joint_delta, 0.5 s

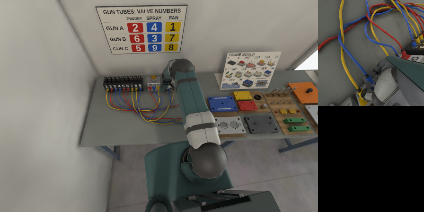R joints 1 76 69 20 -96, 685 -43 43, 27 -60 -75, 8 79 -60, 7, tips 20 31 107, 18 61 109, 7 45 62. Torso joints 832. Base. Head -10 59. Camera 7 161 948, 51 -9 -86, -17 -98 0

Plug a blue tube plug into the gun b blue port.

R496478559463504499t498502500i500501499m500499510 B500500500
